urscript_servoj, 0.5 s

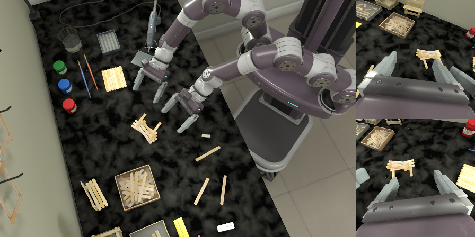R joints 45 17 27 106 103 35 40, 477 -430 836, 76 3 -65, 3 -100 0, 94. L joints -55 51 -7 88 91 -31 114, 511 -260 865, 78 -23 -58, -28 -96 0, 94. Torso joints 534. Camera 911 124 2082, -31 -28 -91, -61 79 -3
servoj([0.7847, 0.2989, 0.4681, 1.8525, 1.8008, 0.6118, 0.6912]) # right
rq_move(0) # right
servoj([-0.9613, 0.8818, -0.1250, 1.5406, 1.5883, -0.5334, 1.9822]) # left
rq_move(0) # left
set_torso([0.534])

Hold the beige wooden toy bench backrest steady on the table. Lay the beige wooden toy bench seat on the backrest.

halt
